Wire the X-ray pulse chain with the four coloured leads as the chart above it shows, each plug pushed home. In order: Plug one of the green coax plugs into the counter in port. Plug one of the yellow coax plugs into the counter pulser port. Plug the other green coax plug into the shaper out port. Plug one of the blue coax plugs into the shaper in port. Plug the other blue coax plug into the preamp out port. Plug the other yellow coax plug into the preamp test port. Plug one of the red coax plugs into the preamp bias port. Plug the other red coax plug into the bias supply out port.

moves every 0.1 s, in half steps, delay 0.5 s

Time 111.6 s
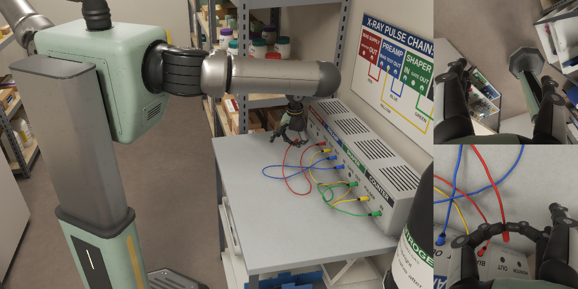C533 R567688540504599509432496573001t500488629i523582643m500506631r477582643e564591464 L383625581500600499589500454126t500576645i523426647m500426647r477426647e319530548

R527524504503504497500i500504498r500504498
R514512499i500505497r500505497
hold
hold
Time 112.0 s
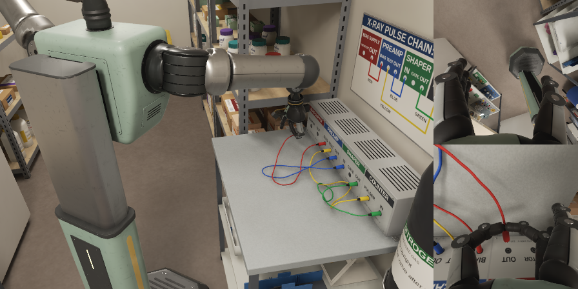C533 R574691558509600505477497597001t500488629i523583643m500506631r477584642e555594486 L383625581500600499589500454126t500576645i523426647m500426647r477426647e319530548

Ri500502499r500502499
hold
hold
hold
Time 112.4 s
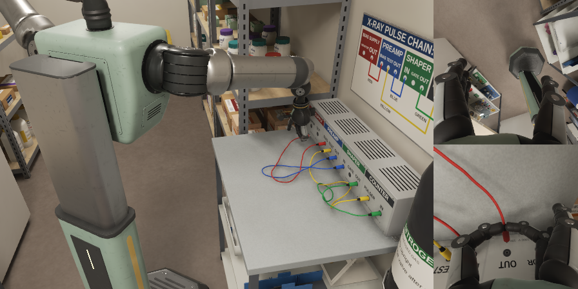C533 R580696561510599505484496599001t500488629i523585641m500507631r477585641e551597492 L383625581500600499589500454126t500576645i523426647m500426647r477426647e319530548

hold
R499498494
hold
hold
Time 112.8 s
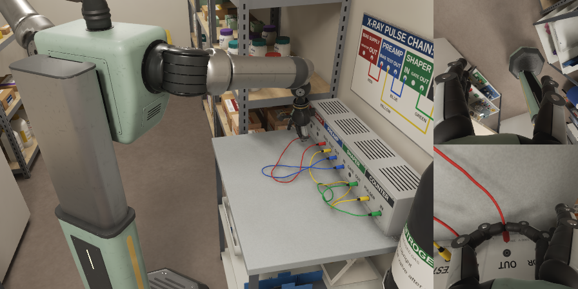C533 R580696561510599506484496599001t500488629i523588640m500507631r477588640e551597492 L383625581500600499589500454126t500576645i523426647m500426647r477426647e319530548

hold
R517484498498500506500
R534472499497500510500
R530480501
R517498498
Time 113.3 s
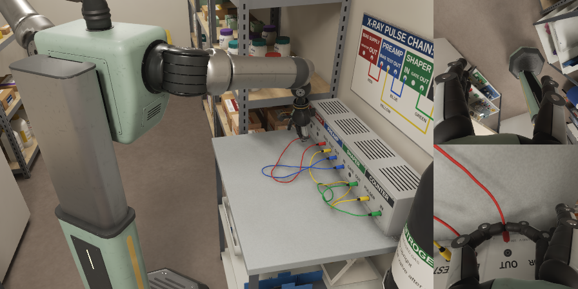C533 R580696561510599506484496599001t500488629i523588640m500507631r477588640e551597492 L383625581500600499589500454126t500576645i523426647m500426647r477426647e319530548

R510504498
R507504498
R504502498
R505500497501500498500
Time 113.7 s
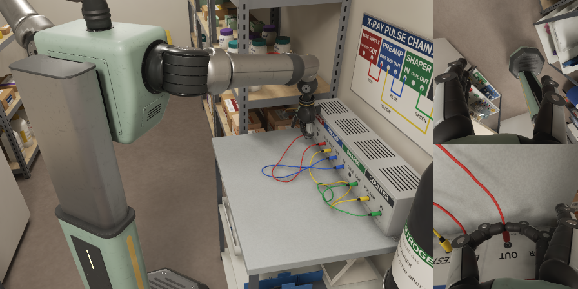C533 R585693561505600504484497599001t500488629i523588640m500507631r477588640e547596498 L383625581500600499589500454126t500576645i523426647m500426647r477426647e319530548

R506498499502500491500i500499501m500493496r500499501
R507496501503500484500t500505497i500497502m500492495r500497502
R510494500503500487500i500494503m500491495r500495503
R516494500
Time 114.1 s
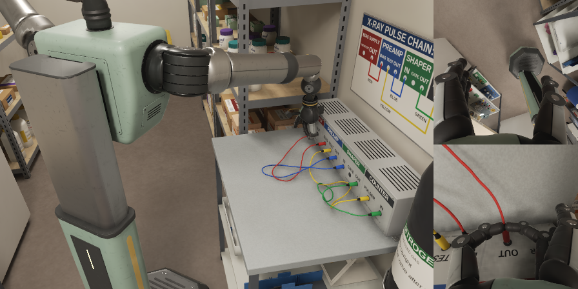C533 R587694561505600504484497599001t500488629i523588640m500506631r477588640e545596500 L383625581500600499589500454126t500576645i523426647m500426647r477426647e319530548

R517494501501502498500t500506497i500494503m500491494r500495502
R517492501i500495502r500496502
R520492498i500496502r500495502
R515494494
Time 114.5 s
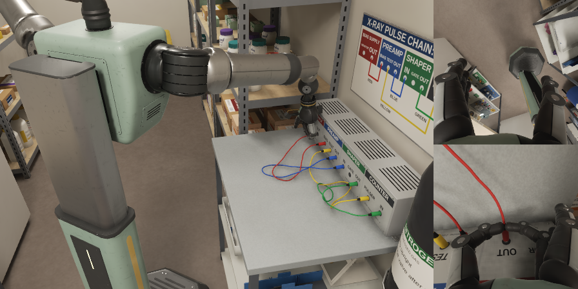C533 R587694562512599505483497598001t500488629i523587641m500506631r477587641e547596498 L382625581500600499589500454126t500576645i523426647m500426647r477426647e319530548

R512496494
R511498496
R505498497
R499500494
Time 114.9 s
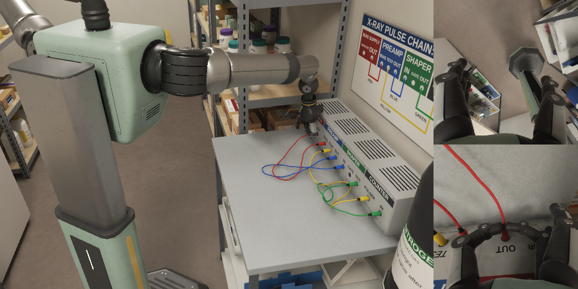C533 R589694563513599505484497599001t500488629i523580644m500506631r477581643e546596498 L382625581500600499589499454126t500576645i523426647m500426647r477426647e319530548

R497500495
R494500495
R494498495
R494498495
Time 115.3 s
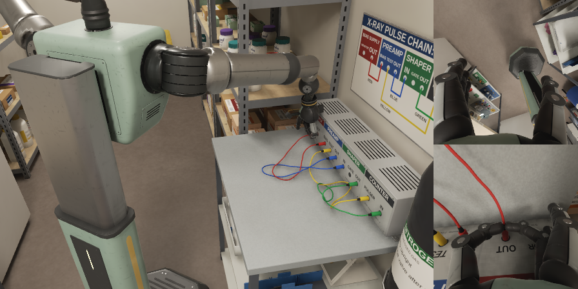C533 R589694562513599505483497599001t500488629i523579645m500506631r477578645e546596498 L382625581500600499589500454126t500576645i523426647m500426647r477426647e319530548

hold
hold
Rt500505497i500502499m500492495r500502500
Rt500499498i500511494m500500497r500510495
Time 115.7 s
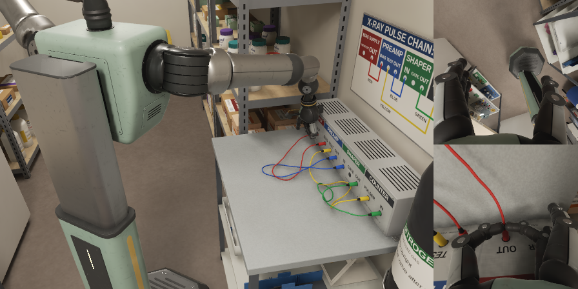C533 R589694562514599506484497599001t500488629i523578645m500506631r477578645e548596496 L383625581500600499589500454126t500576645i523426647m500426647r477426647e319530548

Rt500493499i500521487m500509499r500517490
R495498496t500491500i500517489m500512499r500518488
Ri500512491m500512501
Ri500508494m500507501r500510492
Ri500505497
Ri500503498
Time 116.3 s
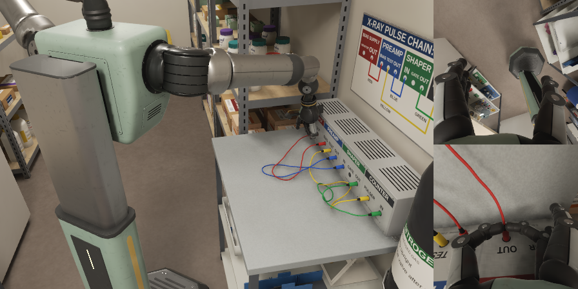C533 R589694562513599506484497599002t500488629i523584642m500507630r477584642e548596496 L383625581500600499589500454126t500576645i523426647m500426647r477426647e319530548

hold
hold
hold
hold
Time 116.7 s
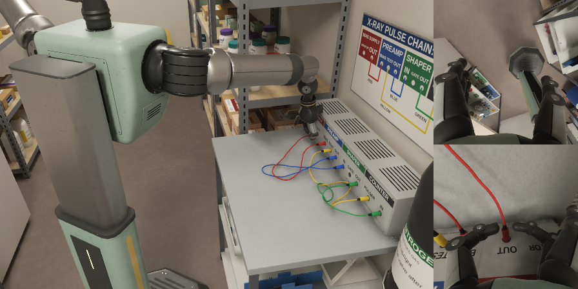C533 R588694562513599506484497599021t500480629i523602630m500519631r477601630e548596496 L383625581500600499589500454126t500576645i523426647m500426647r477426647e319530548

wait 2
R495490496
R488476496
R475462490
R459448484501500498500
R455444469502500494500
R460448445503500487500
R470458435504500485500
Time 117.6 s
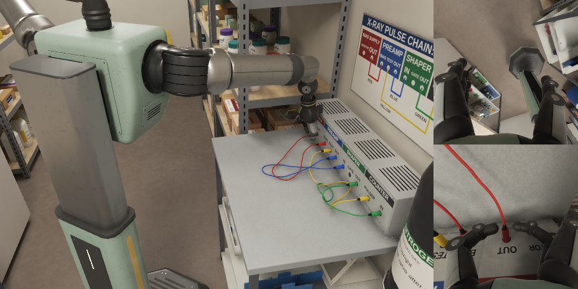C533 R588693562513599506484497599022t500479629i523603629m500519631r477603629e549596496 L383625581500600499589500454126t500576645i523426647m500426647r477426647e319530548

R478466444503500487500e525478443
R486480463501500493500e513478472
R494492485500500497500
hold
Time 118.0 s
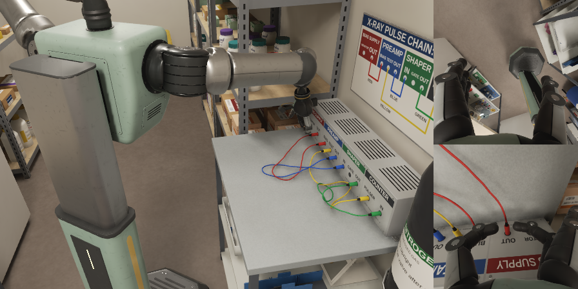C533 R580682557517598507484496599022t500479629i523603629m500519631r477603629e559591480 L383625581500600499589500454126t500576645i523426647m500426647r477426647e319530548

hold
hold
R493490484501500496500t500497500m500503500e503490493
R488480467502500491500t500494500m500506500e510476475
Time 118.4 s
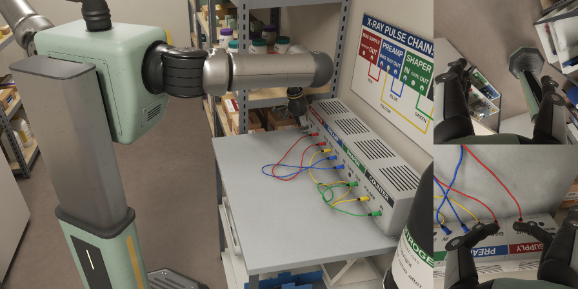C533 R576676547525596509483495598022t500479629i523603629m500519631r477603629e562587471 L383625581500600499589500454126t500576645i523426647m500426647r477426647e319530548

R483472448504500488500t500490501m500509500e513462462
R479466434505502484500t500489500m500511500e512454456
R475460423505502481500t500488505m500512505e509452454
R473460422504500480500t500488509m500512509e506452461
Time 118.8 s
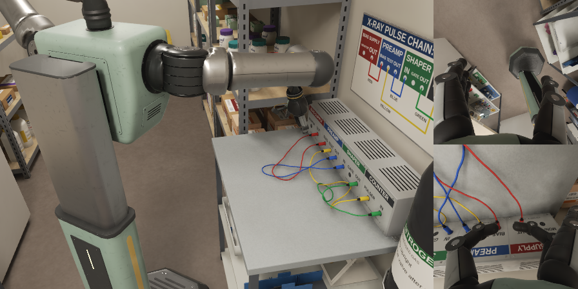C533 R576677547525596509483496599022t500479629i523603629m500519631r477603629e562587471 L383625581500600499589500454126t500576645i523426647m500426647r477426647e319530548

R474462425504502480500t500489513m500511513e502456468
R477464430504502483500t500489512m500511511e500462477
R483472445503502487500t500489508m500511507e498464490
R487480462500500490500t500489504m500511503e497470497
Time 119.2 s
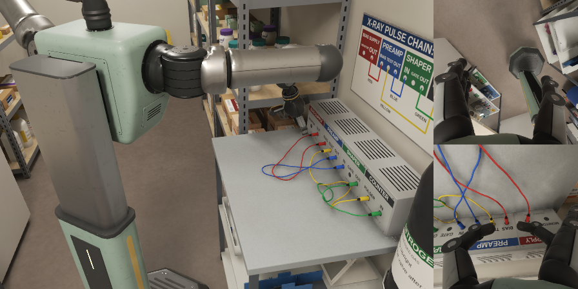C533 R573671537534593511484494598038t500471629i523603629m500527631r477603629e565579463 L383625581500600499589500454126t500576645i523426647m500426647r477426647e319530548

R494488479499500494500t500488501m500511501
R498496490t500487500m500511500
Rt500487499m500511500
R498498499t500488500m500512500
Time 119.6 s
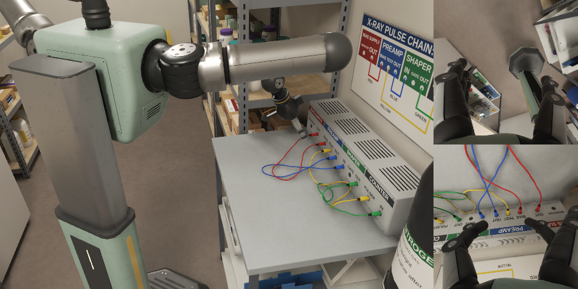C533 R567662520548586515483493598071t500456643i523603629m500544645r477603629e566568453 L383625581500600499589500454126t500576645i523426647m500426647r477426647e319530549

Rt500489500m500512500
Rt500488500m500511500
hold
hold
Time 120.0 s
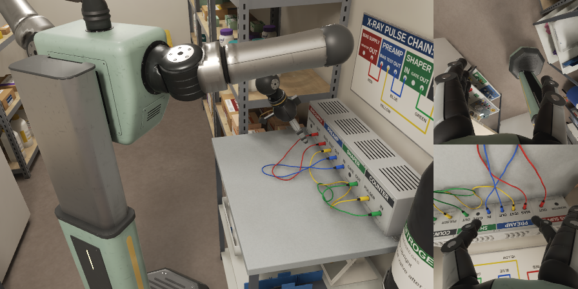C533 R566660516551584515483493598095t500443646i523603629m500556647r477603629e566566453 L383625581500600499589500454126t500576645i523426647m500426647r477426647e319530548

hold
R498500499
hold
hold
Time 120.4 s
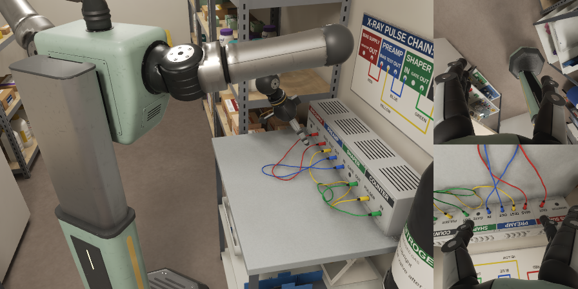C533 R566660516551585515483493598126t500428645i523603629m500573647r477603629e566566453 L383625581500600499589500454126t500576645i523426647m500426647r477426647e319530548

hold
hold
hold
hold
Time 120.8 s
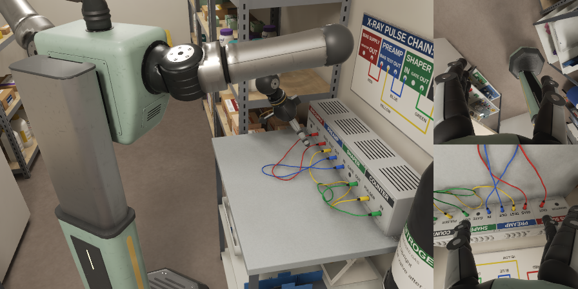C533 R566660516551585515483493598126t500424645i523603629m500574647r477603629e566566453 L383625581500600499589500454126t500576645i523426647m500426647r477426647e319530548

hold
hold
hold
hold
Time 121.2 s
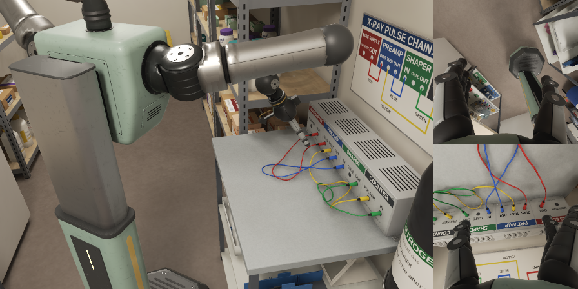C533 R566660516551585515483493598126t500424645i523603629m500574647r477603629e566566454 L383625581500600499589500454126t500576645i523426647m500426647r477426647e319530548

hold
hold
hold
hold
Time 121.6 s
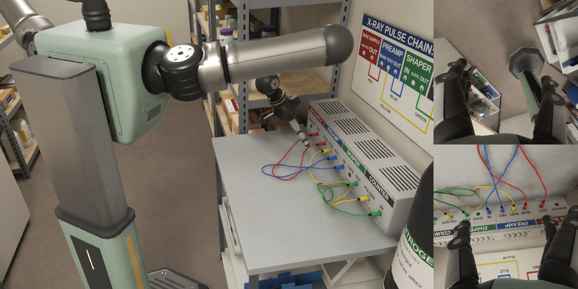C533 R566660516551585515483493598126t500424645i523603629m500574647r477603629e566566454 L383625581500600499589500454126t500576645i523426647m500426647r477426647e319530548

done
